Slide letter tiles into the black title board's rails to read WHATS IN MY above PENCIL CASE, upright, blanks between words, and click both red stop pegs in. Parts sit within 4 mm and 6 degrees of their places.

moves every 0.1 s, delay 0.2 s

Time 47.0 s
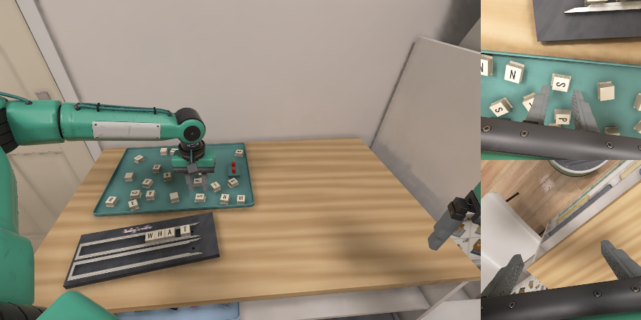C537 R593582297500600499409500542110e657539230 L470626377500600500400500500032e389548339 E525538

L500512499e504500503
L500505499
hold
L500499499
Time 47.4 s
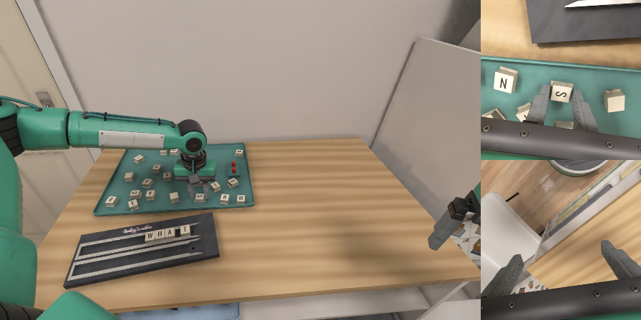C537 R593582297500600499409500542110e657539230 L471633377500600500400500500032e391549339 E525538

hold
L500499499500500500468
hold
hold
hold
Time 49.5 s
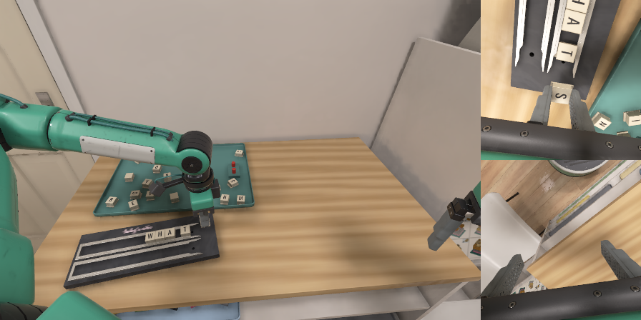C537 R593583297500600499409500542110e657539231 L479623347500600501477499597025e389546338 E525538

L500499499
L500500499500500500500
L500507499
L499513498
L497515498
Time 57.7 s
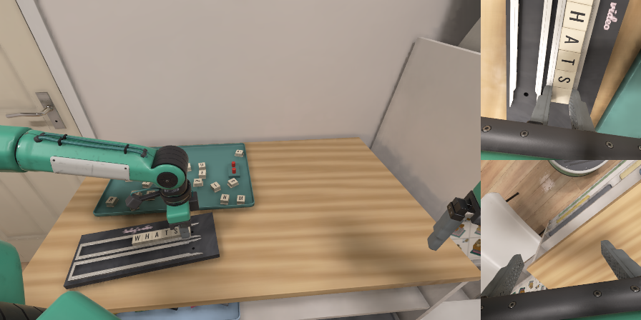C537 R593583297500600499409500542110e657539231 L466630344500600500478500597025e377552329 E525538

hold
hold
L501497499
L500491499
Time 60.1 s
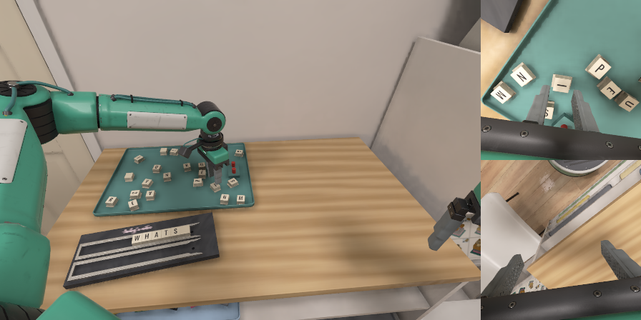C537 R593583297500600499409500542110e657539230 L481627389500600500442500581032e403547347 E525538

L500512499
L500506499
hold
hold
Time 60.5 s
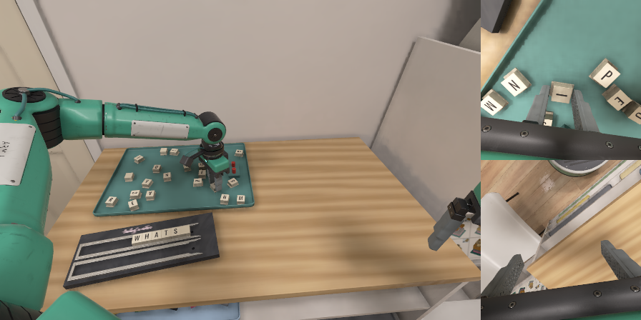C537 R593583297500600499409500542110e657539230 L481634389500600500442500581032e404550347 E525538

hold
L500498499500500500468
hold
hold
hold
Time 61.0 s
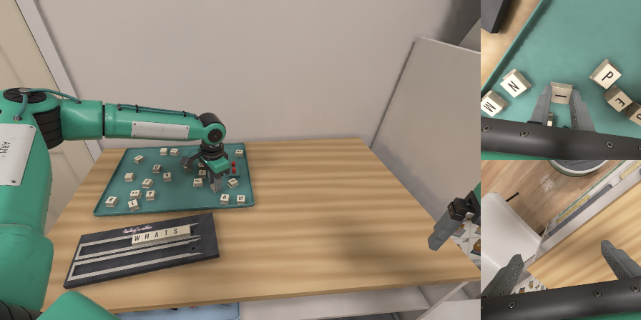C537 R593583297500600499409500542110e657539230 L481633389500600500442500581025e404549347 E525538

L500493499e501495500
L500482499e500491499
L499473495501502500500e497488497
L498472486500504500500
L498478472500507500500
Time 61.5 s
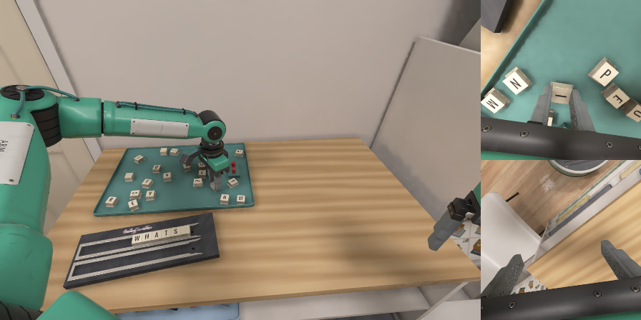C537 R593583297500600499409500542110e657539230 L481629389500600500442500581025e403546346 E525538

L497487458500510500500
L497495448500513500500
L496500445499514500500e486501491
L496502445499514500500e486500491
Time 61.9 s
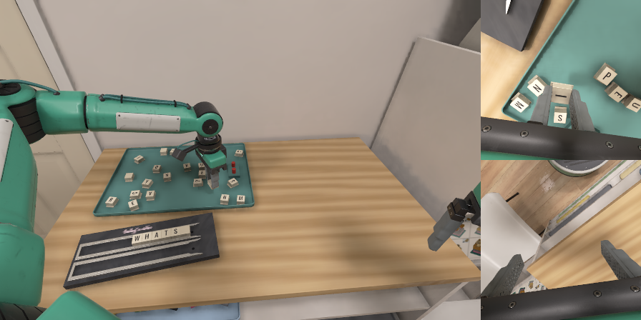C537 R593583297500600499409500542110e657539230 L481622376500600501452499588025e396545342 E525538

L496502445499515500500e488501492
L497502452499513500500e493502495
L498503464500509501500
L499503479500505500500
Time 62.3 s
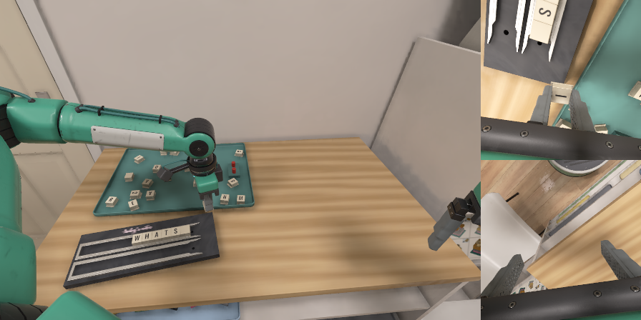C537 R593582297500600499409500542110e657539230 L479622354500600500471500596025e390545339 E525538

L499502491
hold
L500499499
hold
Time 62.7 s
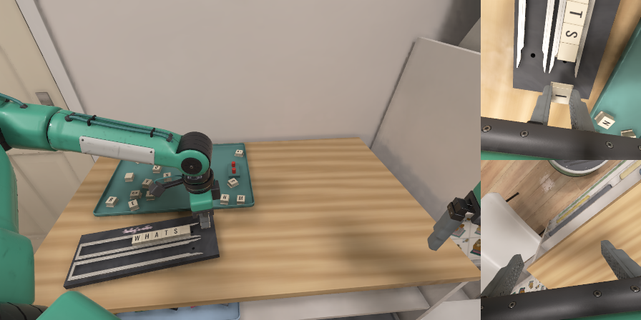C537 R593583297500600499409500542110e657539230 L479623347500600500477500597025e389546338 E525538

hold
L500507499
L499514499
L497516499
L495513498
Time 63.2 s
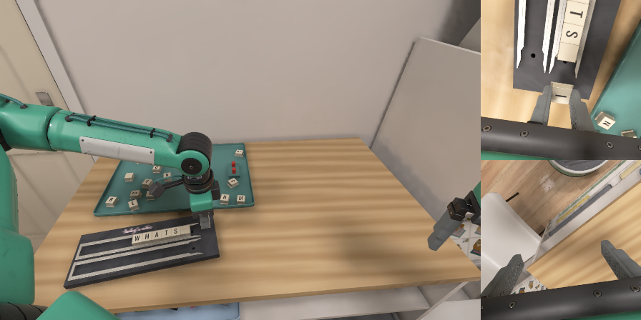C537 R593583297500600499409500542110e657539231 L479625347500600500477500597025e390547339 E525538

L491508497500500500500
L488504496
L482502495
L477502494
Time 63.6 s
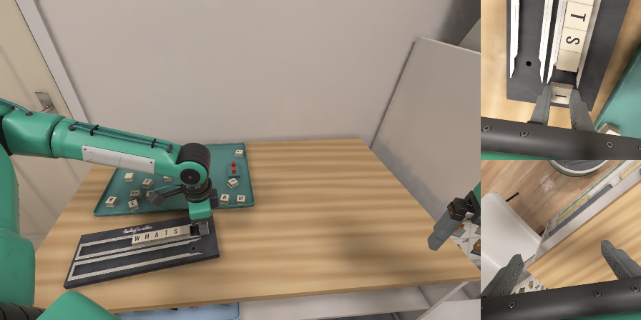C537 R593583297500600499409500542110e657539230 L477630346500600500478500597025e387549337 E525538

L476501494
L478500494
L486500496
hold
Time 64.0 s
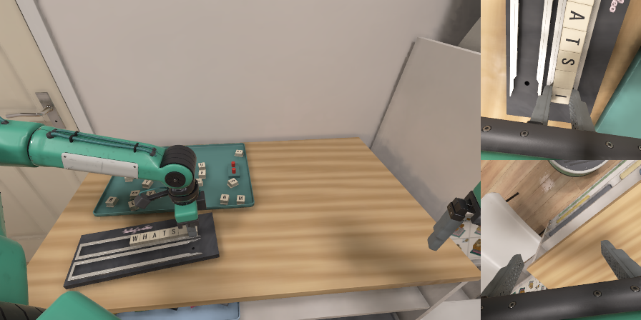C537 R593583297500600499409500542110e657539231 L468630344501600501478500597025e379551330 E525538

hold
hold
L500499499
hold
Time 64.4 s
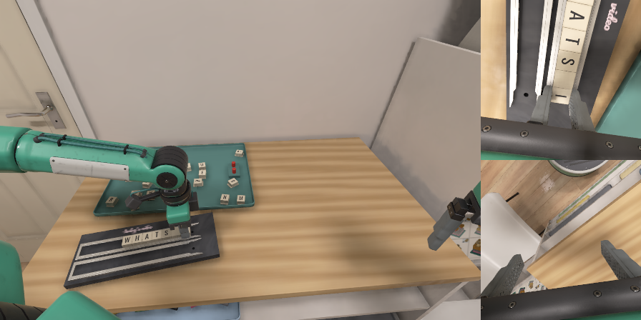C537 R593583297500600499409500542110e657539231 L466630344500600500477500597025e377552329 E525538

hold
hold
L500499499500500500510
L500499499500500500505
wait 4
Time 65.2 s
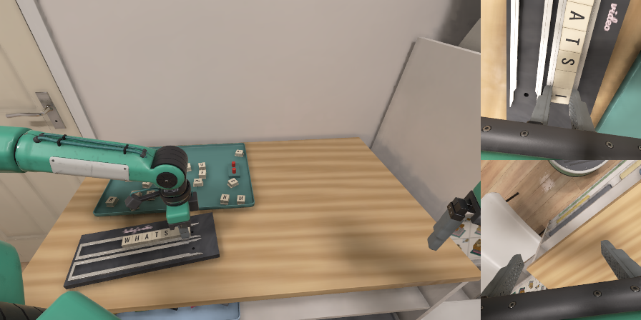C537 R593583297500600499409500542110e657539231 L466630344500600500477500597026e377552329 E525538

hold
L500493499
L501486500
L506479507500502500500
L512477515500506501500
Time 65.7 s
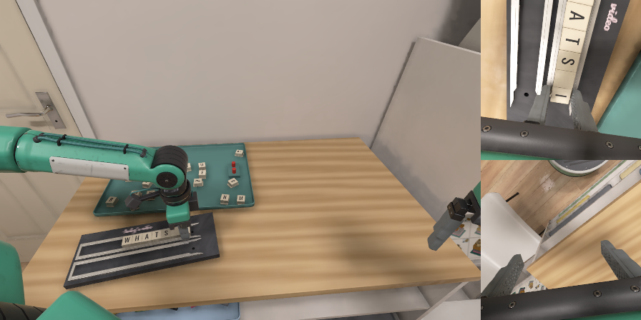C537 R593583297500600499409500542110e657539231 L466627344500600500477500597030e377551328 E525538

L523483531500511501500
L534493545500515500500e539486531
L540500552500517500500e546489534
L541502553501518500500e549493532
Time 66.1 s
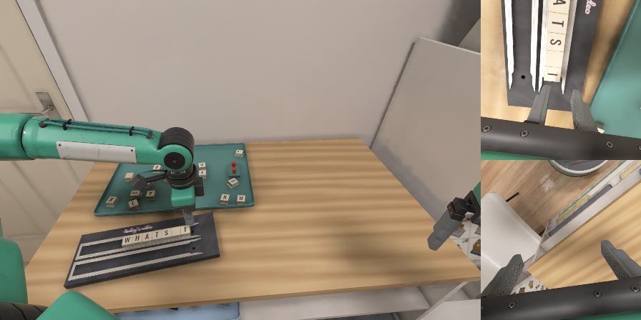C537 R593583297500600499409500542110e657539231 L473621354500600500488500599030e387547337 E525538

L533503542501514499500e541497524
L522502529501510499500
L511501515501506500500
L504500505
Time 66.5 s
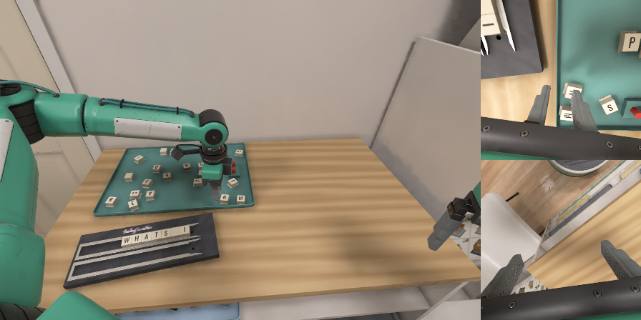C537 R593583297500600499409500542110e657539230 L487622373500600499510501599030e402545346 E525538

hold
hold
L499506500500500499503
L499513501
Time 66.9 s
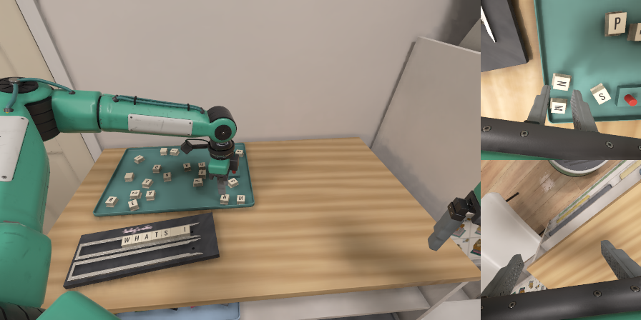C537 R593583297500600499409500542110e657539230 L490622376499600500514500599030e404545347 E525538

L499520500
L500522500500499500500
L500518499
L500512499
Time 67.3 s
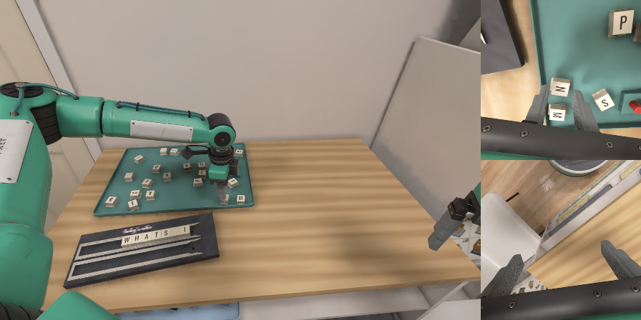C537 R593583297500600499409500542110e657539230 L489630376500600500514500599033e405548348 E525538

hold
L500501499
hold
hold
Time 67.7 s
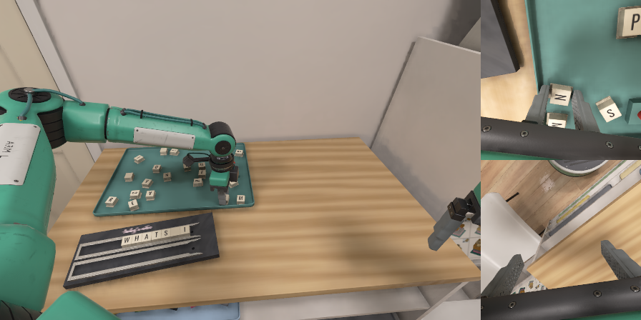C537 R593583297500600499409500542110e657539230 L489633376500600500513500599033e405550348 E525538

L500499499500500500467
hold
hold
hold
L499493499
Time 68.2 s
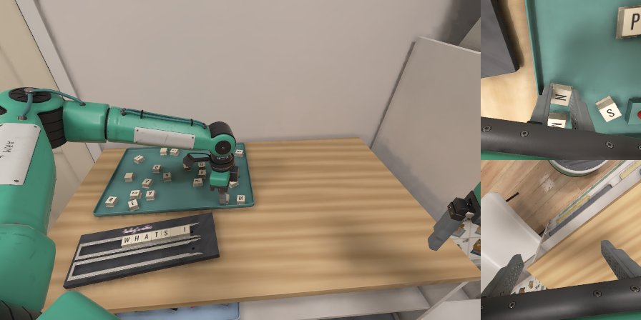C537 R593583297500600499409500542110e657539230 L489633376500600500513500599025e406550348 E525538

L499482499e500491499
L498473495500499500500e497487497
L495471487500496500500
L490478474500491500500
L485488460500486500500
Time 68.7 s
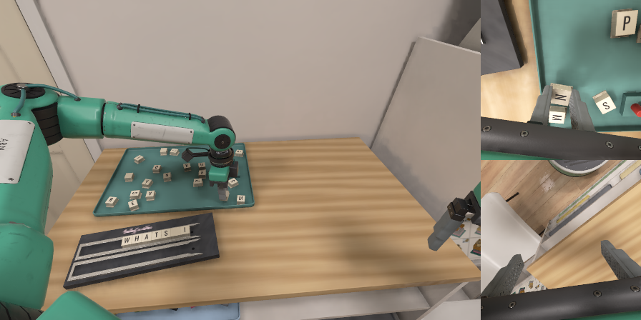C537 R593583297500600499409500542110e657539230 L489626375500600500512500599025e403546346 E525538

L481497452500483500500
L480501449500482500500e476501485
L483503455499485501500
L488503467499489501500
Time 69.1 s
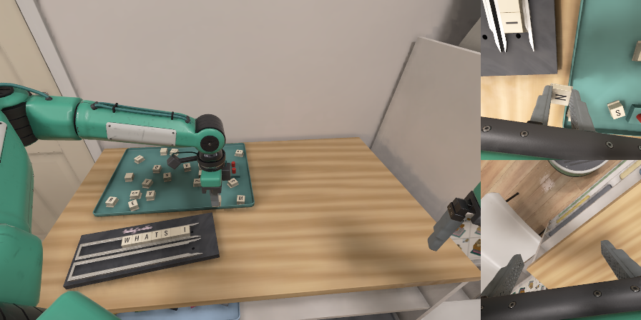C537 R593583297500600499409500542110e657539230 L483622359501600501492499600025e393546340 E525538

L493502481499493500500
L497501492
hold
hold
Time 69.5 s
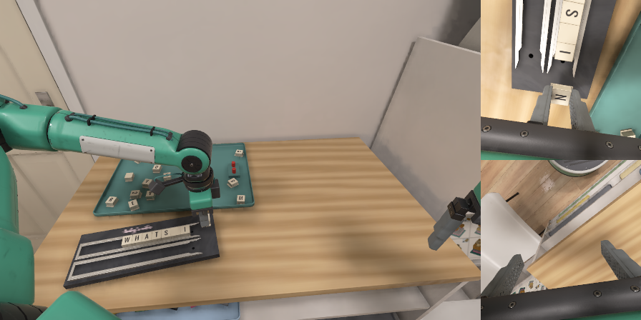C537 R593583297500600499409500542110e657539231 L478623347500600500477500597025e389547338 E525538

L500499499
L499503499
L499511498
L498515498
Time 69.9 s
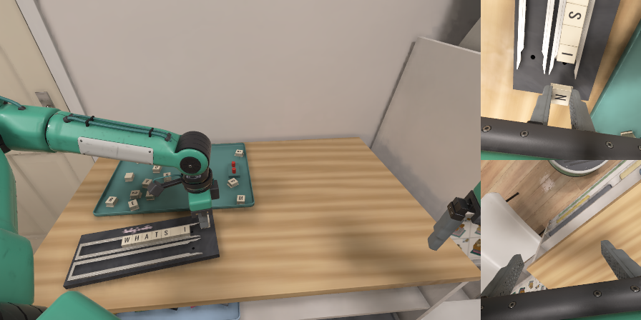C537 R593583297500600499409500542110e657539231 L478624347500600500477500597025e389547338 E525538

L497514498
L493510498
L489507497
L484503496
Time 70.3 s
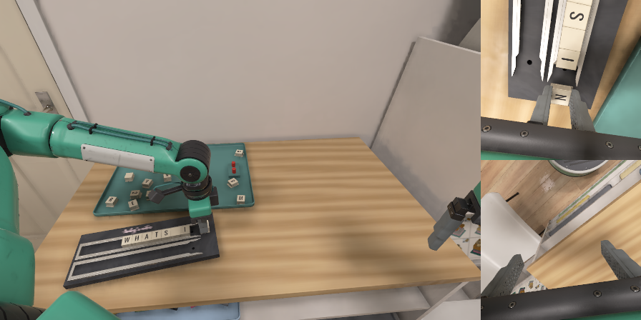C537 R593583297500600499409500542110e657539230 L477630346500600500477500597025e388549338 E525538

L479501494
L477501494
L478500495500500501500
L483500496e488499489
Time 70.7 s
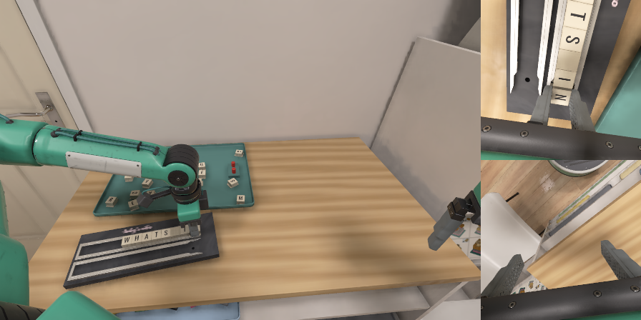C537 R593583297500600499409500542110e657539231 L470630345501600500478500597025e380551332 E525538

L491500497e495498495
hold
hold
hold
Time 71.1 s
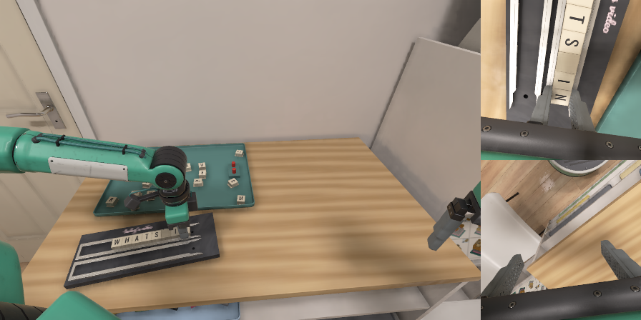C537 R593583297500600499409500542110e657539231 L465630344500600500477500597025e377552328 E525538

L500500499500500500510
L500500499500500500507
hold
hold
L500494499
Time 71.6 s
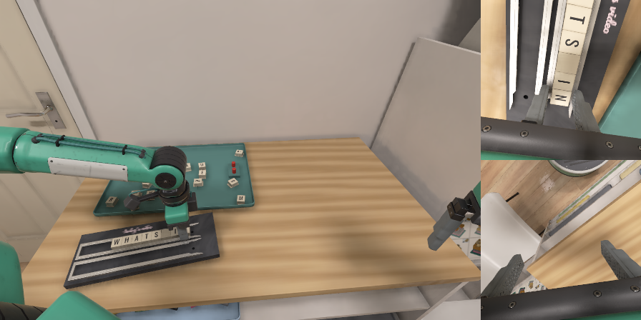C537 R593583297500600499409500542110e657539231 L465630344500600500478500597032e377552328 E525538

L500487499
L496480504
L488476511
L475479523500501500500
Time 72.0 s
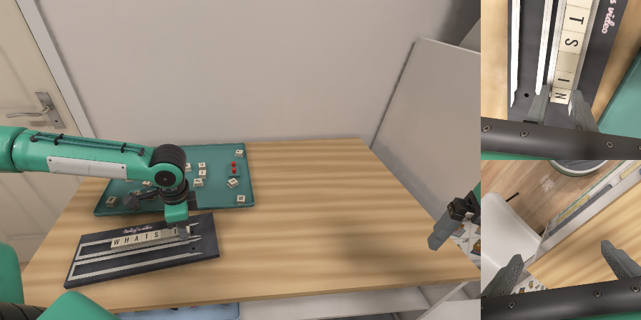C537 R593583297500600499409500542110e657539231 L465626344500600500478500597032e376551327 E525538

L462488536500502500500
L453496545500502500500
L450499547
L450499547501502501500
